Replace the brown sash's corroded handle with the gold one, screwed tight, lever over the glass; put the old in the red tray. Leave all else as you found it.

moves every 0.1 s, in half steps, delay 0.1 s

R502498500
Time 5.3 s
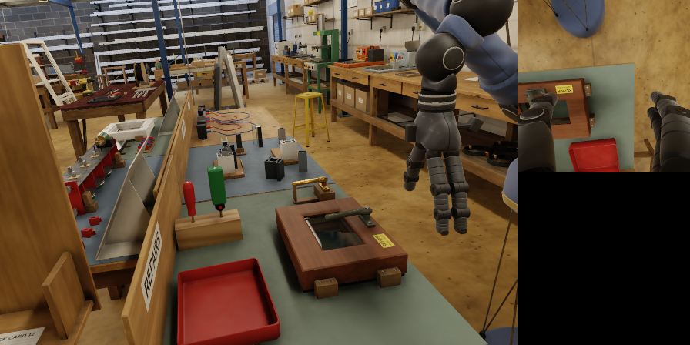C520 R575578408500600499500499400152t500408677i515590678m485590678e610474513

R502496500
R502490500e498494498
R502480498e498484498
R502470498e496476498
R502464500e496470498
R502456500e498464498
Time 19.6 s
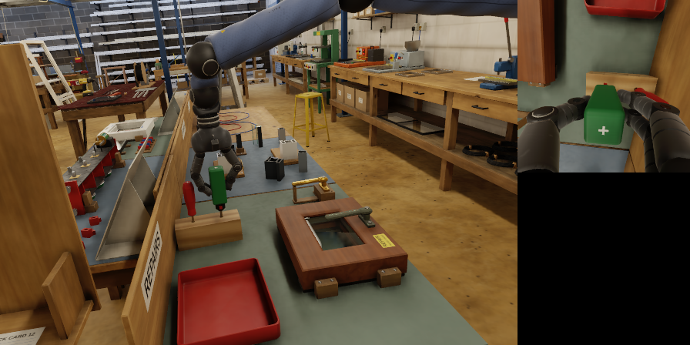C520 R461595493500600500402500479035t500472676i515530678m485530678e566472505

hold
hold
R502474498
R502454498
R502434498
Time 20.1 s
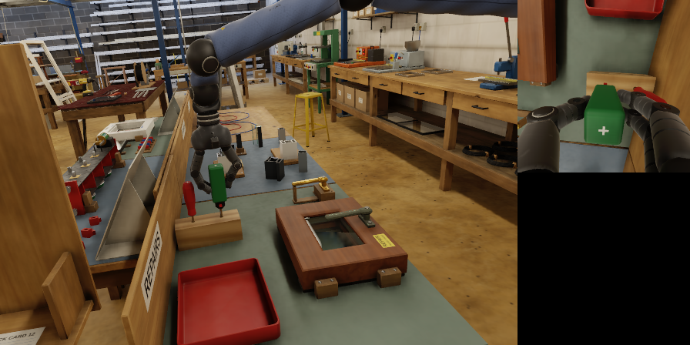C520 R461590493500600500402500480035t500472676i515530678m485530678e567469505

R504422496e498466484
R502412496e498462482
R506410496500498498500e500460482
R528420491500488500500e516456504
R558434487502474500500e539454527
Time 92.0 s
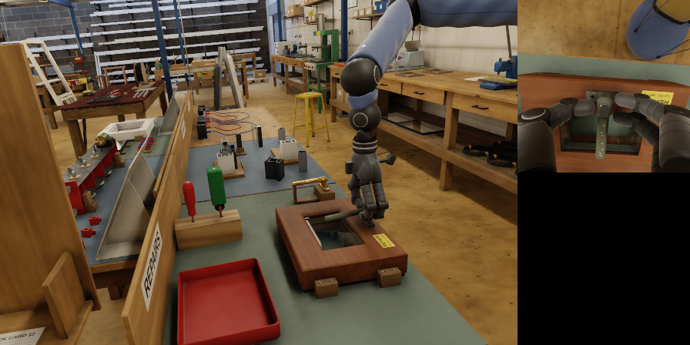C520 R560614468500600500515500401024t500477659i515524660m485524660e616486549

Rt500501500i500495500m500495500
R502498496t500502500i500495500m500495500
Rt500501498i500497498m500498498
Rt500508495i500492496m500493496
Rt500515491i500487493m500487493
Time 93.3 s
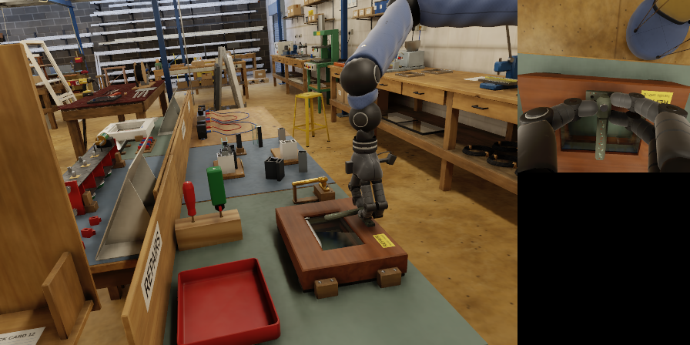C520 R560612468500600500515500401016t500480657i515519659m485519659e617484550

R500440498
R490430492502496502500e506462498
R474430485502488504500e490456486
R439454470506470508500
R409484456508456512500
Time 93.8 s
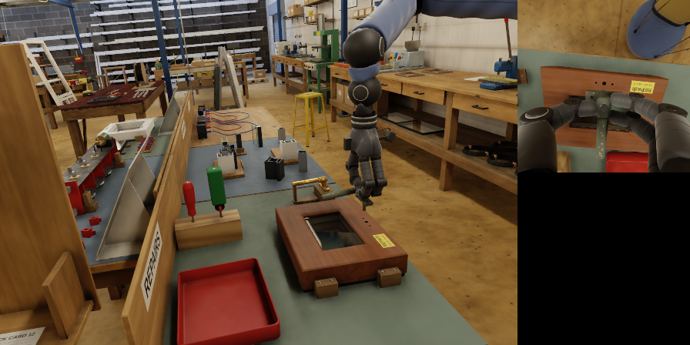C520 R556595466497600501522502402016t500480657i515519659m485519659e614474547

R395500451510450514500
R395504451512448514500e419494448
R397502451514448516500e421488442
R395500449516448516500
R395500449516448514500
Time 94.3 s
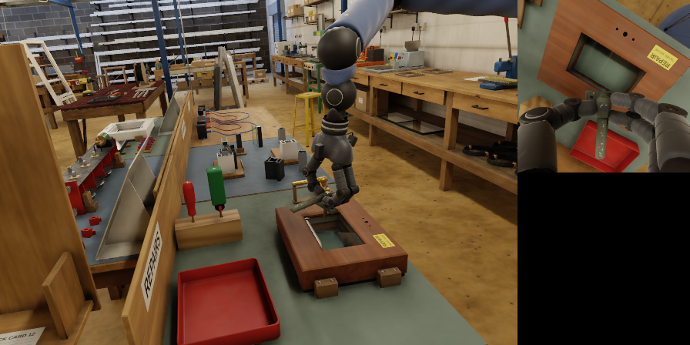C520 R526596453483598508563517425016t500480657i515519659m485519659e590471530

R395502451518448514500
R395502451520450513500e434494436
R395502451522450513500e434494430
R393500449522450511500e438500430
R395502451524450511500e442500427
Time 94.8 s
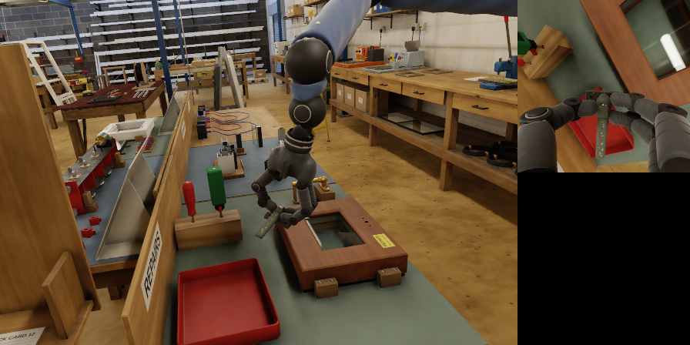C520 R496597440468594515588535467016t500480657i515519659m485519659e570470510

R395502451526452511500
R397502451528454509500
R403502454526456509500
R415500460524462509500e460504433
R437500472518472508500e471502447
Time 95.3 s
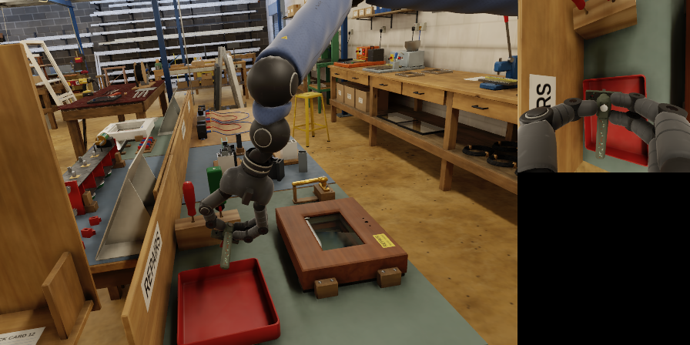C520 R468598427454587520589543516016t500480657i515519659m485519659e556469488

R462498481512482504500
R484496492506492502500
hold
R502498498500500502500
R502498498
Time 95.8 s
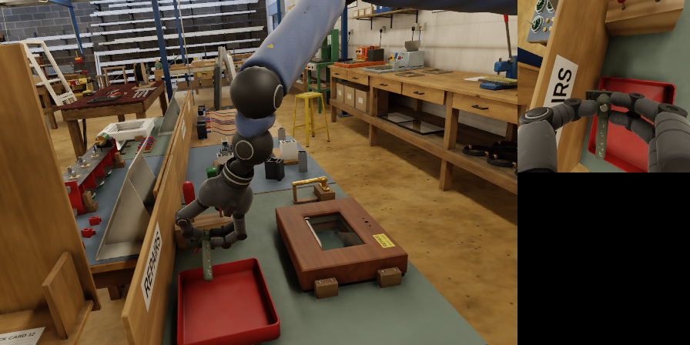C520 R460598424450584522585543530016t500480657i515519659m485519659e554469483

hold
hold
R504512496
R504530496
R506550496498500502500
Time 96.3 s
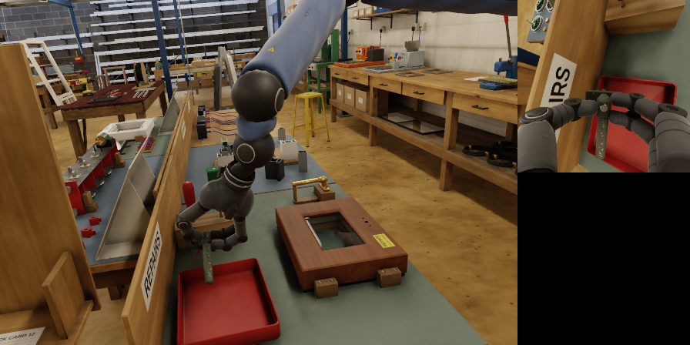C520 R460602424450584522585543530016t500480657i515519659m485519659e553471483

R506562494
R506566496498498500500
R504564496e492546496
R504554498
R504544496
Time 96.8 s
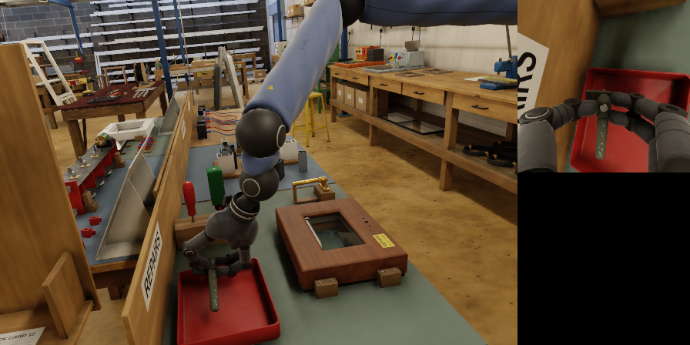C520 R461620423450584520585544530016t500480657i515519659m485519659e551483482

R502530498
R502522498
R502508498
hold
R502498498
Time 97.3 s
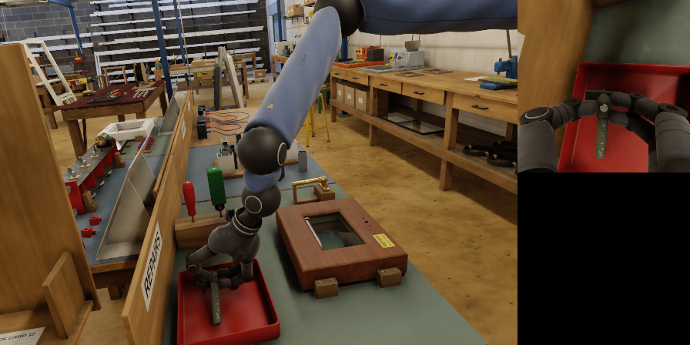C520 R461625423449584520585544530016t500480657i515519659m485519659e550487481

hold
Rt500512493i500488494m500488494
Rt500504498i500496498m500496498
R502498498t500499500i500501500m500501500
Rt500498500i500502500m500502500
Rt500497500i500503500m500503500
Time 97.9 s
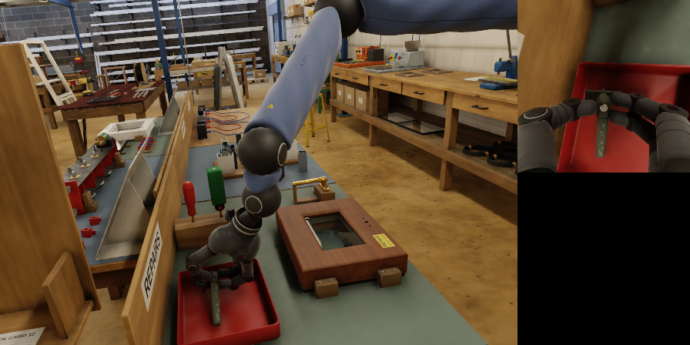C520 R461625423449584520585544530019t500478658i515520660m485520660e550487481

Rt500496500i500504500m500504500
Rt500491501i500509500m500509500
Rt500493501i500507500m500507500
hold
hold
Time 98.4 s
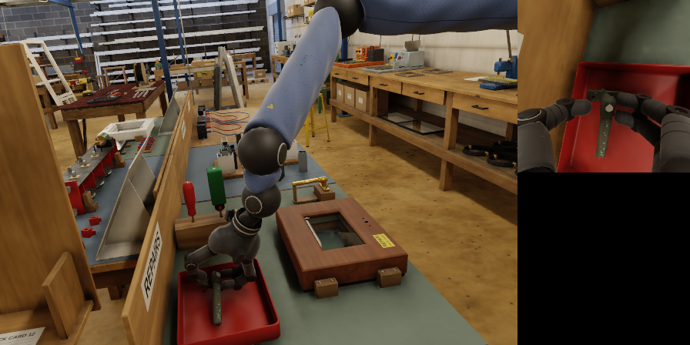C520 R461625423449584520585544530037t500470658i515529660m485529660e550487481

hold
hold
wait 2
R512480494t500502500i500498500m500498500
R522462489
R526442487
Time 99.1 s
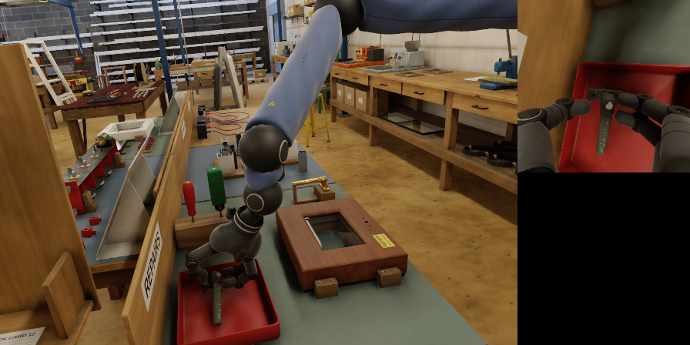C520 R463622422449584520585544530035t500471658i515528660m485528660e551485482

R526430487e508454506
R522414489e510444506
R518402494500502500500e516438512
R522398503498506498500
R530406519494510498500
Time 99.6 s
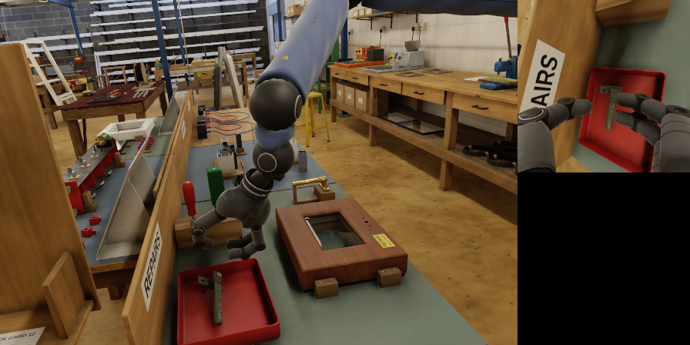C520 R469598421449584520585545528034t500471658i515528660m485527660e555468486

R543438553488518496500
R556474583482528494500e558494593
R561498598478534495500e567510602
R561510600478534495500e571522602
R561514598480534493500e572524596
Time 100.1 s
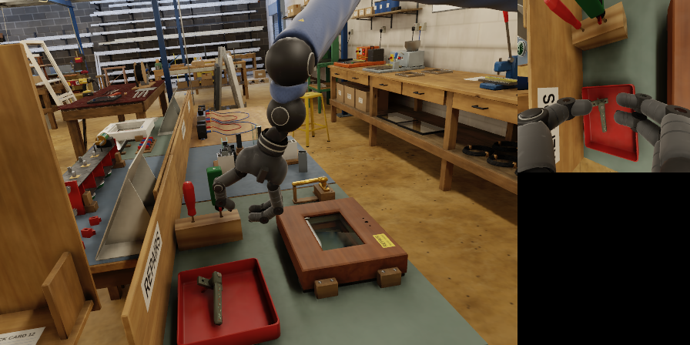C520 R484592443457589517590544498034t500471658i515528660m485527660e572466510

R560512596480534493500e576524590
R562512596482536492500e580524586
R563512598482536492500e582524580
R561512598484536492500e582524574
R561512598484536490500e582528568
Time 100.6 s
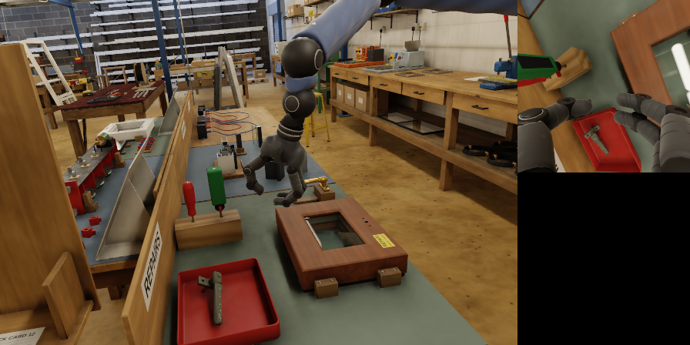C520 R500596471468594513585534461034t500471658i515528660m485527660e594471533

R560512596484536490500e584526562
R559510599486536492500e583522556
R559510599488538492500e581522550
R560512596488538490500e577524544
R562514596488538490500e577524540
